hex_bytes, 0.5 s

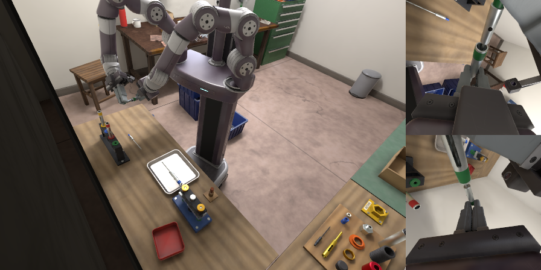R -298 559 753, 42 42 -81, 75 -66 5, 6. L -251 606 862, -51 75 42, -62 -66 43, 16. Base. Camera 1625, 6 70 71, 100 -9 0

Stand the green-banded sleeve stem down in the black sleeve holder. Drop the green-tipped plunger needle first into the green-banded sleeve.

8687F87CE800800800FFF800800800800800800FFF800800800
